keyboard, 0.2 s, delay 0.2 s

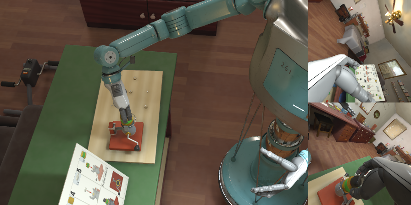R -170 1154 715, 0 100 0, 26 0 -97, 43, tips 15 17 124, 24 76 125, 7 75 125. L 252 1068 444, -97 -17 20, 24 -37 90, 96, tips 15 12 123, 21 -106 124, 4 -106 125. Camera 2159, -5 84 54, 100 6 0

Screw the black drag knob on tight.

R> x9 thumb 0 3 0 index 0 -4 0 middle 0 -3 0
